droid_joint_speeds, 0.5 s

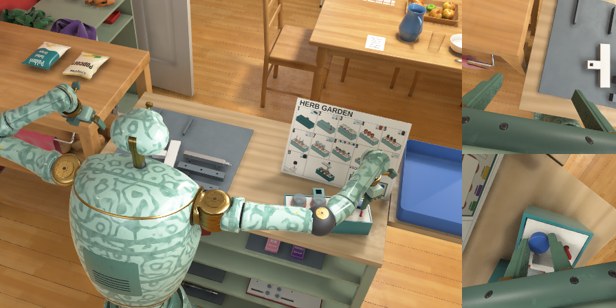R joints 104 84 -80 64 -136 122 -17, 431 -672 86, -1 2 -100, -71 -71 0, 30. L joints 136 88 -74 144 152 -127 102, 361 332 227, 44 -1 -90, 0 -100 1, 110. Torso joints 196. Base. Camera -710 -536 1391, 67 20 -72, 31 -95 2

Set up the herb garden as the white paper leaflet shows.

[0.52, -0.01, -0.64, -0.01, 0.17, -0.12, 0.07, 1.00, -0.11, 0.01, 0.08, 0.01, -0.04, 0.03, -0.02, 0.00, 0.006, 0.000, 0.000, 0.000]
